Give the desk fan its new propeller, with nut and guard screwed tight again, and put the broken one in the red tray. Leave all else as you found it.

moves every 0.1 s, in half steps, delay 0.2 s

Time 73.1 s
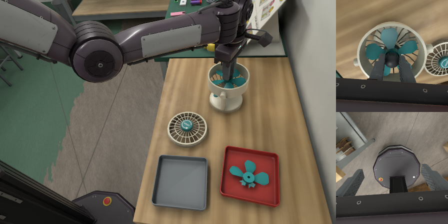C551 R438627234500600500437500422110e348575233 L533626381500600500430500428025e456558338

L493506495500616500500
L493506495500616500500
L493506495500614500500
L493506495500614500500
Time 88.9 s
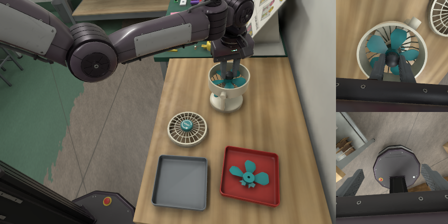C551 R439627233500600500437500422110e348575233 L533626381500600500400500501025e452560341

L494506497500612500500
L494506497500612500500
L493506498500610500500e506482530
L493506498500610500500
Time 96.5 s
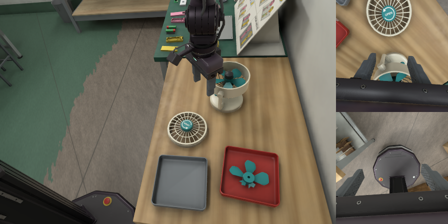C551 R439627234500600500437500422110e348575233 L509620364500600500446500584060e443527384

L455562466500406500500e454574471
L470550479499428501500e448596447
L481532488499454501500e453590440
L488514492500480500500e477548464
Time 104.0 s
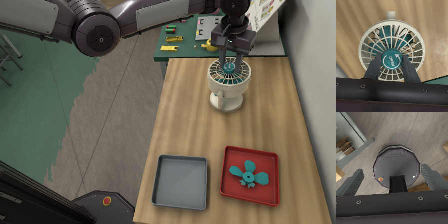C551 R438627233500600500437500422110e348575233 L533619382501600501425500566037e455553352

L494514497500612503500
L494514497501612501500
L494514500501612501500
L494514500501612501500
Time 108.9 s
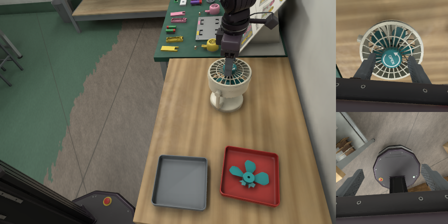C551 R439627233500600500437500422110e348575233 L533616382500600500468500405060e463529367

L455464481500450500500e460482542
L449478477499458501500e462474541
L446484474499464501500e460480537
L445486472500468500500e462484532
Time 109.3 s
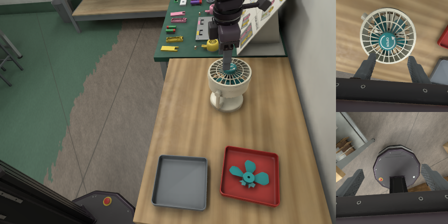C551 R438627234500600500437500422110e348575233 L526607378501600500503500400067e455527376

L435488468500460500500e453486532
L420488460499444501500e445486532
L419488463499444501500e451488526
L440492471500454500500e464492517
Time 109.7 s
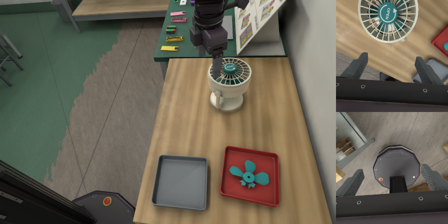C551 R439627233500600500437500422110e348575233 L513605372501600500534500406090e444523385

L465498483500470500500e483496508
L486500494499488501500
hold
hold
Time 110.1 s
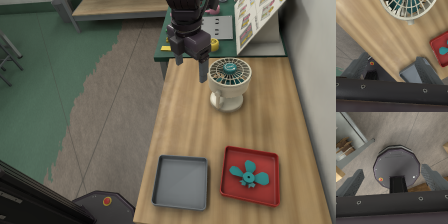C551 R438627233500600500437500422110e348575233 L502603366501600500560500420090e434522389

hold
L496496498
hold
hold
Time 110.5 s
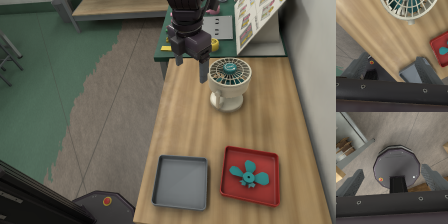C551 R439627234500600500437500422110e348575233 L503604366500600500560500420090e434522389

hold
hold
hold
hold
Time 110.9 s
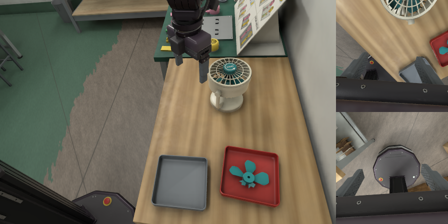C551 R439627233500600500437500422110e348575233 L502604366500600500560500420090e434522389

hold
hold
hold
hold
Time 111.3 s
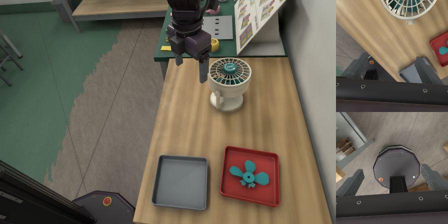C551 R439627234500600500437500422110e348575233 L502603366500600500560500420090e434522389

hold
hold
hold
hold
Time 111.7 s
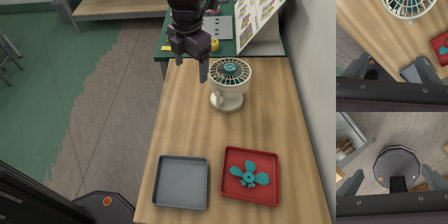C551 R439627234500600500437500422110e348575233 L502603366500600500560500420090e434522389

done
